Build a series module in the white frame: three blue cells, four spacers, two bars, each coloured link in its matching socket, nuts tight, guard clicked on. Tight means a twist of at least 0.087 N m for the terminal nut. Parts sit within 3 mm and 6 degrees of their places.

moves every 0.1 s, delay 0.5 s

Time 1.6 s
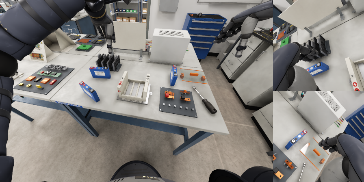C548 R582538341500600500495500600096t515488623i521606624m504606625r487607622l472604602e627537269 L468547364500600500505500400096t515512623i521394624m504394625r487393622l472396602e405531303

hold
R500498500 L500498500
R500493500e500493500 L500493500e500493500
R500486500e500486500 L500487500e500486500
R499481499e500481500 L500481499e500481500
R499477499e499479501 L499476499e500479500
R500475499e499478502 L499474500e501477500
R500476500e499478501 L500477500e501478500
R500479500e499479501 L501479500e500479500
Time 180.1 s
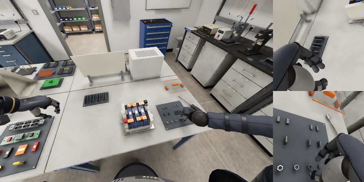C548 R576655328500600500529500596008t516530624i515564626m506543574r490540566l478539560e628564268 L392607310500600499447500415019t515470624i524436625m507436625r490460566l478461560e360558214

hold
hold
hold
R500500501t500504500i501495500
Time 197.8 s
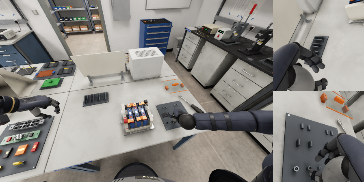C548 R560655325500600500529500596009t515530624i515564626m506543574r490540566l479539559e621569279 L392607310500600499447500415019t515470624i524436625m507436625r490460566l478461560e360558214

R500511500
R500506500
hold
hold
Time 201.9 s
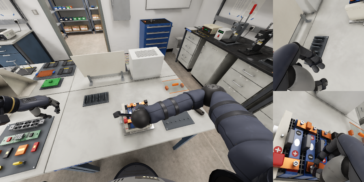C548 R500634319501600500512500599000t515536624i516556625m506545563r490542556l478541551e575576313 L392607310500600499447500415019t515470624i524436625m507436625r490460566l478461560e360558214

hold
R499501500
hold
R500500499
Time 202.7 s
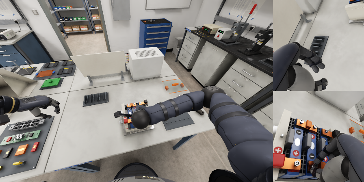C548 R500636319498600500516501599000t515536624i516556625m506545563r490542556l478541551e575578312 L392607310500600499447500415019t515470624i524436625m507436625r490460566l478461560e360558214

R500501500
R500502500
hold
hold
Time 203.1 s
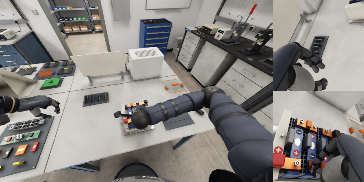C548 R500636318498600500516500599000t515536624i516556625m506545563r490542556l478541551e575578312 L392607310500600499447500415019t515470624i524436625m507436625r490460566l478461560e360558214

R500501500t501508497i501492497
R500500500t500503499i500497499
Rt500499500i500501500
Rt500498500i500502500
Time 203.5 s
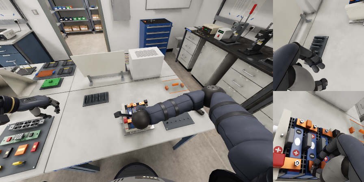C548 R500636319498600500516500599000t515536624i516556625m506545563r490542556l478541551e575578312 L392607310500600499447500415019t515470624i524436625m507436625r490460566l478461560e360558214

Rt500497500i499503500
R500498499t500496500i499504500
R500493500t500496500i499507500m500499505r500500503l500499502
R501487500t500498500m500499504r500499504l500498505
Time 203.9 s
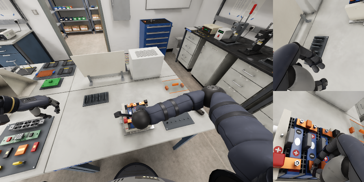C548 R500636319498600500516500599000t515535624i516556625m506545563r490542556l478541551e575578312 L392607310500600499447500415019t515470624i524436625m507436625r490460566l478461560e360558214

R507485501i500503500m500499508r500498507l500499504
R516488501500501500500
R531496502500503500500m500501504r500499505l500500502e529492491
R545505504500504500500m500500502r500500502e543491484
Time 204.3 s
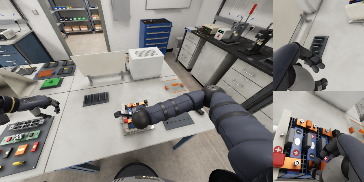C548 R500636318498600500516501599005t515532624i516559626m506545563r490542556l478541551e575577312 L392607310500600499447500415019t515470624i524436625m507436625r490460566l478461560e360558214

R554512505500504500500m500500502r500500502e551493475
R558518504500504499500m500500502l501500502e553496468
R556524504500505499500e548496466
R553528504500505499500e542497465
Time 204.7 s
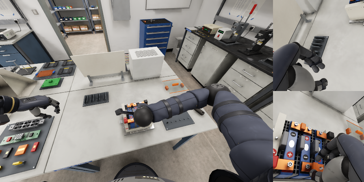C548 R503630319498600500516500599009t515530624i515564626m506543571r490540563l478540556e579575312 L392607310500600499447500415019t515470624i524436625m507436625r490460566l478461560e360558214

R549531504500504499500l500499501e535498466
R544532503500503499500e526499471
R530529502500502500500
R516523502500502500500
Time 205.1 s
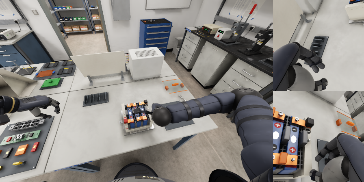C548 R525635320498600500522500597009t515530624i515564626m506543573r490540566l478540558e600572301 L392607310500600499447500415019t515470624i524436625m507436625r490460566l478461560e360558214

R507513501
hold
hold
hold
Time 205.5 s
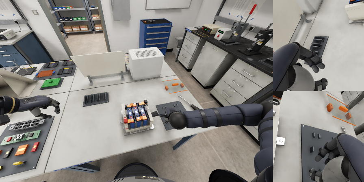C548 R547649322500600500528500596009t515530624i515564626m506544574r490540566l479539559e615571287 L392607310500600499447500415019t515470624i524436625m507436625r490460566l478461560e360558214

R499508500
R499516500501500500500
R500516500
R500511500
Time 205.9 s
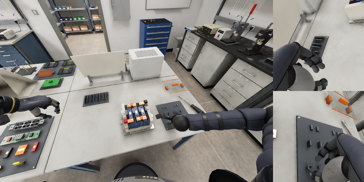C548 R552655322500600500530500595009t515530624i515564626m506544574r490540566l478539559e617572284 L392607310500600499447500415019t515470624i524436625m507436625r490460566l478461560e360558214

R500506500
hold
hold
hold
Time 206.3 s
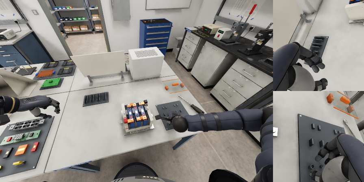C548 R551658323500600500530500595009t515530624i515564626m506544574r490540566l478539559e616575285 L392607310500600499447500415019t515470624i524436625m507436625r490460566l478461560e360558214

Rt500505500i500495500
R500499500499500499500
Ri500494500
R500500500500500500500t500504500i500494500
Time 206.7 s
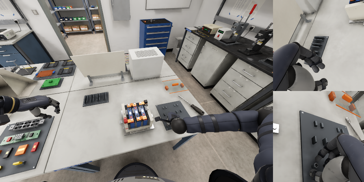C548 R552662323500600501530499595009t515530624i515564626m506544574r490540566l478539559e615576285 L392607310500600499447500415019t515470624i524436625m507436625r490460566l478461560e360558214

Rt500504500i501494500
Rt500501500i500498500
Rt501504499i501494498
R500498500t501508497i502490496m500500497r500500497l501501498
R498490500t501511496i502488495
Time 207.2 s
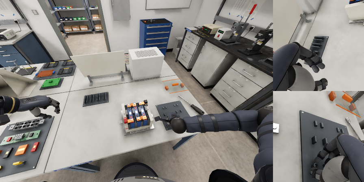C548 R552661323501600500530500595002t515534624i516559626m506544574r490540566l478539559e615576285 L392607310500600499447500415019t515470624i524436625m507436625r490460566l478461560e360558214

R494480500500499500500t501511496m500500497r500500497l501501497e501490504
R483471499500498500500t502513496i502489496m500500497r500500497
R469464499500496500500m500500497r500500497l500500498
R460460499500495500500t502512496m500500497r500500497l500500498
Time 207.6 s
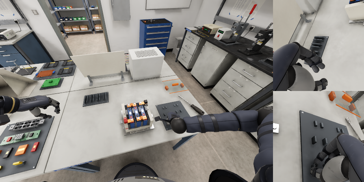C548 R552661323500600500530500595000t515535625i516557626m506544574r490540566l478539559e615576285 L392607310500600499447500415019t515470624i524436625m507436625r490460566l478461560e360558214

R456461498500495500500e473493530
R455467498500495500500m500500497r500501497l500501498e467494532
R457475498499495500500e465497529
R466485498499495500500m500500497r500501498l500501498
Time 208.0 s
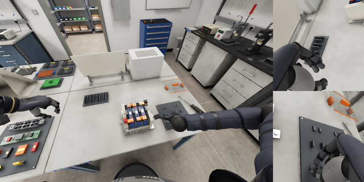C548 R548653322500600500528500596000t515536624i516556625m507544570r490540562l479540556e614573287 L392607310500600499447499415019t515470624i524436625m507436625r490460566l478461560e359558214

R473491499500496500500
R475494499500497500500m500501498r499501498l500501498
R474496498500497500500
R481503499500498500500
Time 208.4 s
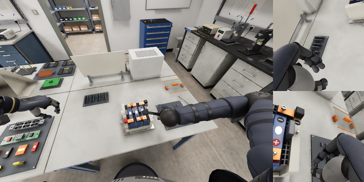C548 R529637322500600500521500598000t515536624i517556626m507544567r490540559l479540554e603571299 L392607310500600499447500415019t515470624i524436625m507436625r490460566l478461560e360558214

R490510500500499500500r500502499
R497508500
hold
hold
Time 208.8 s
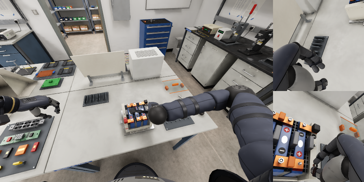C548 R516632321500600500515500599000t515536624i517556626m507544564r490541557l478541552e591572307 L392607310500600499447499415019t515470624i524436625m507436625r490460566l478461560e360558214

hold
R500503499501502501500e497499501
R500504499503505501500e495503501
R501504499502504500500
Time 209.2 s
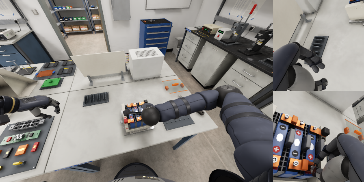C548 R510634321501600500513500599000t515536624i517556626m507545563r490543555l478542551e586574309 L392607310500600499447500415019t515470624i524436625m507436625r490460566l478461560e360558214

R501503500
R500502500
R499501501
R499500500
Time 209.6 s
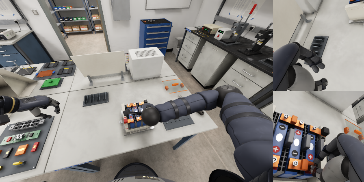C548 R510635321500600500514500599000t515536624i517556626m507545563r490543555l478542551e586574309 L392607310500600499447500415019t515470624i524436625m507436625r490460566l478461560e360558214

R499500499
R501500498
hold
R502501500
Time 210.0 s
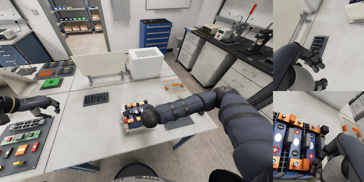C548 R510636321500600502518498598000t515536624i517556626m507545563r490543555l478542551e585576309 L392607310500600499447500415019t515470624i524436625m507436625r490460566l478461560e360558214

R501501501t503511497
R500501500
R500502500
hold
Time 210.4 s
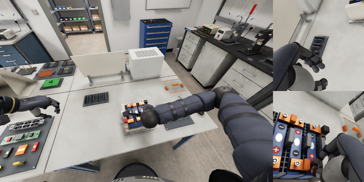C548 R510636321500600502518498598000t515537624i517556626m507545563r490543555l478542551e585576309 L392607310500600499447500415019t515470624i524436625m507436625r490460566l478461560e360558214

R500502500
hold
hold
R500501500t501506498i501494498
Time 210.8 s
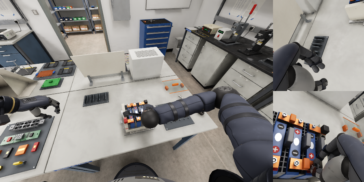C548 R511636321500600502517498598000t516536624i517556626m507545563r490543555l478542551e585576309 L392607310500600499447500415019t515470624i524436625m507436625r490460566l478461560e360558214

Rt500499500i500499500
Rt500498500i500501500
Rt500498500i500503500
R500500499t500497500i499504500
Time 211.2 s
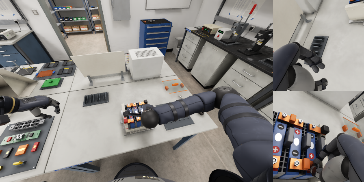C548 R510636321500600502518498598000t516536624i517556626m507545563r490543555l478542551e585576309 L392607310500600499447500415019t515470624i524436625m507436625r490460566l478461560e360558214

R500499499t500495500i499507500m500500502r500499502l500499501
R500494500t500496500i499507500m500501504r500498506l501497503
R500487500i499504500m500500505r500499504l500499504
R500481500t499500500i499500500m500498507r500497504l500499503
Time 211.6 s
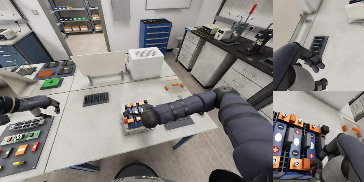C548 R510636321500600502518498598002t516534624i517557626m507545563r490543555l478542551e585576309 L392607310500600499447500415019t515470624i524436625m507436625r490460566l478461560e360558214

R501478500r500499505l500501504
R501478500m500499504l501499504e502486504
R500481500r500501503l501499504
R500488500500500500500m499500502r500500502
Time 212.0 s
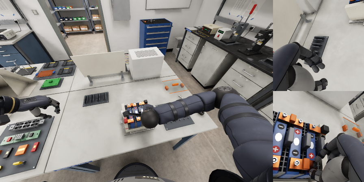C548 R510635321500600502518498598009t516530624i516563626m507545565r490542558l478541552e585576309 L392607310500600499447500415019t515470624i524436625m507436625r490460566l478461560e360558214

hold
hold
hold
Rt500499500i500502500m500500501
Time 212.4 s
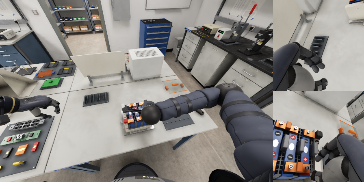C548 R511626321500600502517498598009t515530624i515564626m507543572r490540564l478540557e585571310 L392607310500600499447500415019t515470624i524436625m507436625r490460566l478461560e360558214

Rt500490502i500513502m500501512
Rt500475502i503527502m499514534
Rt500465499i507535499m498544547
Rt500469496i507527496m499557536
Ri506515497m502544516
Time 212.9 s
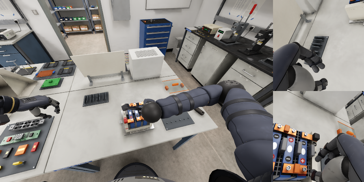C548 R510623321500600502517498598009t515530624i515564626m506543574r490540566l479539560e585569311 L392607310500600499447500415019t515470624i524436625m507436625r490460566l478461560e360558214

Rm502525501
hold
Rt500499500
Rm500501500
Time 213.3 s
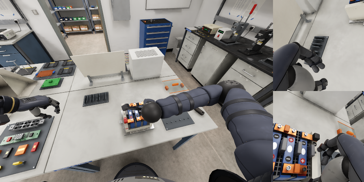C548 R511623321500600502517498598068t515501626i520597627m504570619r490540566l479539560e585569311 L392607310500600499447500415019t515470624i524436625m507436625r490460566l478461560e360558214

hold
hold
hold
hold
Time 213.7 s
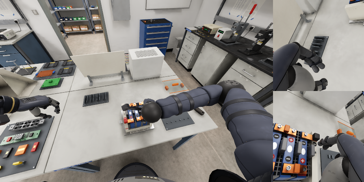C548 R511623321500600502517498598096t515488623i524606624m506606625r490540566l479539560e585569311 L392607310500600499447500415019t515470624i524436625m507436625r490460566l478461560e360558214

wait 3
R512503503501502502500t500512502i500491501m500494500
R527506505501505505500t500518502i500485501m500488500
R542509507501509507500i500486500m500488500e548500472
R553511509502511509500t500511500i500488500m500488500e556496461
R559513510503512510500t500511500i500487500m500488500e559493451
R559513510503512509500t500512500i500488500m500488500e554492446
R559513510503512509500t500505500i500495500m500488500e546490443
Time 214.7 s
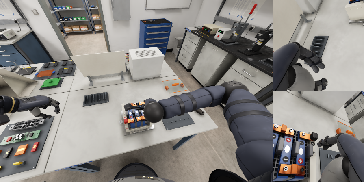C548 R514624321498600503520497598092t515494624i524599625m506603625r490540566l479539560e588569310 L393607310500600499447500415019t515470624i524436625m507436625r490460566l478461560e360558214

R559513510504513509500t500503500i500497500m500495500e539488443
R559513510505513509500t500502500m500496500e530486447
R559514510505512509500i500497500m500499500
R559514510506512508500i500499500m500498500
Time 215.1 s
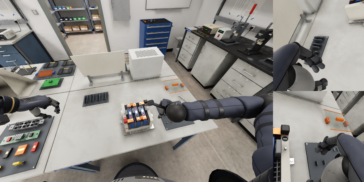C548 R536629326485599508536498593058t515511625i524581625m506586625r490540566l479539560e611568293 L392607310500600499447500415019t515470624i524436625m507436625r490460566l478461560e359558214

R559513510506513508500t500503500i500498500m500498500
R558513510506513508500t500501500i500501500m500499500
R558513510506513508500i500501500
R558514510507513507500t500499500i500501500
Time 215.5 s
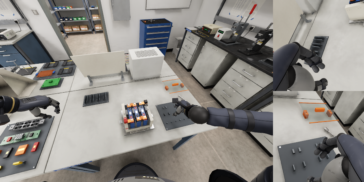C548 R562635331474595518553499585046t515516625i524577625m506578625r490540566l479539560e628563269 L392607310500600499447500415019t515470624i524436625m507436625r490460566l478461560e360558214

R558514510507513506500
R555515509507512506500
R550516508507511505500
R535518505505508504500
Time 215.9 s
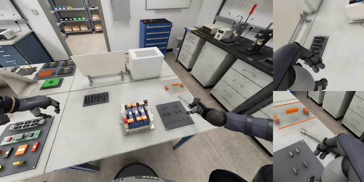C548 R588641336467589531568500573043t515518625i524576625m506576625r490540566l479539560e633558253 L392607310500600499447500415019t515470624i524436625m507436625r490460566l478461560e360558214

R520517503503505502500
R508511502
hold
hold
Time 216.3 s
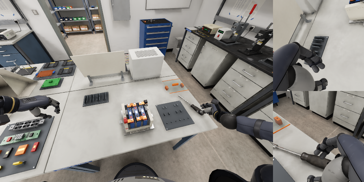C548 R613647340466582547581500559044t515517625i524576625m506576625r490540566l479539560e634557248 L392607310500600499447500415019t515470624i524436625m507436625r490460566l478461560e360558214

hold
hold
R499506503
R498513505
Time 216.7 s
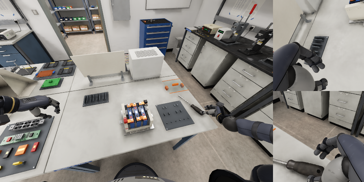C548 R621653342466579552584500554044t515517625i524576625m506576625r490540566l479539560e634559250 L392607310500600499447500415019t515470624i524436625m507436625r490460566l478461560e360558214

R498517505
R499517504
R499514502
R499510500
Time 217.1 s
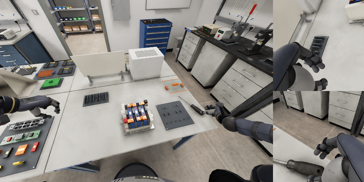C548 R621653342467579552584500554044t515517625i524576625m506576625r490540566l479539560e634560250 L392607310500600499447500415019t515470624i524436625m507436625r490460566l478461560e360558214

R500505500
hold
hold
hold
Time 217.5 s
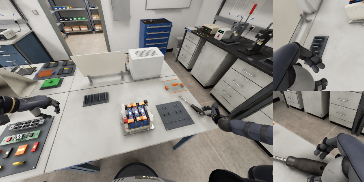C548 R620660344466579552584500554044t515517625i524576625m506576625r490540566l479539560e632565254 L392607310500600499447499415019t515470624i524436625m507436625r490460566l478461560e360558214

Rt500506500i500495500m500495500
hold
Rt500506500i500495500m500495500
Rt500505500i500495500m500495500
Rt500505500i500495500m500495500
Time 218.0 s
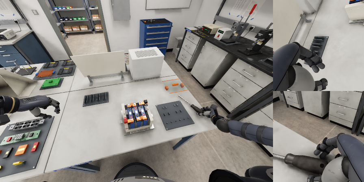C548 R620662344467579552584500554044t515517625i524576625m506576625r490540566l479539560e632568254 L392607310500600499447500415019t515470624i524436625m507436625r490460566l478461560e360558214

Rt500501500i500495500m500495500
Rt500503499i500499500m500499500
Rt501508498i499498499m500498499r500500499l500500499
R499500500t501513497i499497499m500497498r500500497l500500497
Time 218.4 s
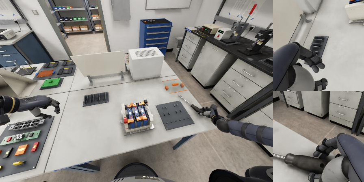C548 R620662344467579552584500554032t515523625i524571625m506571625r490540566l479539560e632568254 L392607310500600499447500415019t515470624i524436625m507436625r490460566l478461560e360558214

Rt501514497i499495499m500495498l501500497
R500494500t501512497i499494499m500494498r500500497e501499496
R500485501498500498500r500500497l501501497e503492493
R499473501495499496500
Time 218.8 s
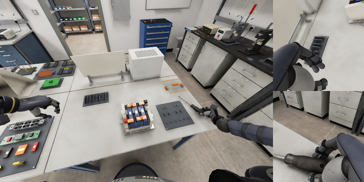C548 R620662344467579552584500554029t515524625i524568626m506568626r490540566l479539560e632567254 L392607310500600499447500415019t515470624i524436625m507436625r490460566l478461560e360558214

R499462501494499496500r500500497l500500498
R498457501493500496500r500500497l500500498
R498456501493500495500
R499456501493499495500
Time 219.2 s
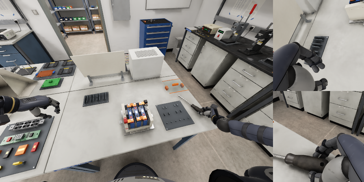C548 R620661344467579551584500554027t515526624i524569626m506569625r490540563l479539556e632567253 L392607310500600499447500415019t515470624i524436625m507436625r490460566l478461560e360558214

R499456501493499496500r500501498l500501499
R499456501493500496500
R499457501493500496500
R499457501494499496500r499501499l500501499
